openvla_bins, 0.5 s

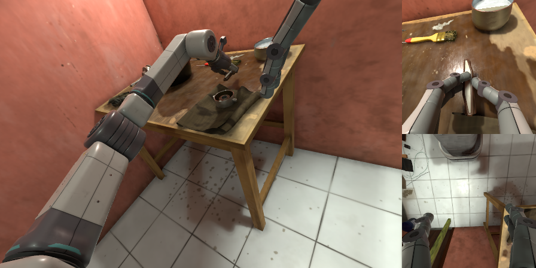R 146 -53 189, 31 73 61, -78 -18 60, 126, tips 0 -75 146, 12 74 147, -12 74 147. L 120 -262 762, 50 6 86, 81 33 -49, 6, tips 0 13 145, 12 -5 145, -12 -16 147. Camera 375, -31 -73 -62

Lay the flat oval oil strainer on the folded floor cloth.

128 128 128 128 128 128 255 128 128 128 128 128 128 128 128 128 83 172 70 128 129 129 0 128 127 128 128 129 127 128 128 128
